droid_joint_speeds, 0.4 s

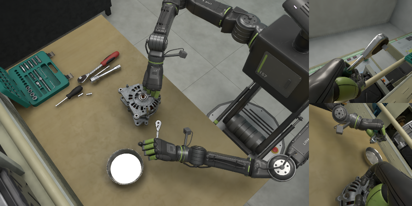R joints 94 78 -89 113 96 -57 -7, 449 -298 893, 2 -1 -100, 76 66 1, 10, tips 17 28 106, 18 63 107, 7 44 73, -10 40 66, -21 39 59. L joints 70 7 -91 63 104 33 -36, 665 -146 913, 74 -58 -34, -21 28 -94, 0, tips 26 -67 106, 21 -44 62, 5 -40 64, -10 -36 59, -18 -33 50. Torso joints 299. Camera 855 181 1968, -30 -37 -88, -76 65 -1

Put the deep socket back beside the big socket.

[-0.18, -0.05, 0.03, -0.24, 0.52, -0.09, -1.07, 0.91, 0.000, 0.000, 0.000, 0.000, 0.009, 0.001, 0.000, 0.000, 0.000, 0.003, 0.000, 0.002, 0.000, -0.001, 0.004, 0.00, 0.00, 0.00, 0.00, 0.00, 0.00, 0.00, 1.00, 0.000, 0.000, 0.000, 0.000, 0.000, 0.000, 0.000, 0.000, 0.000, 0.000, 0.000, 0.000, 0.000, 0.000, 0.000, 0.000]
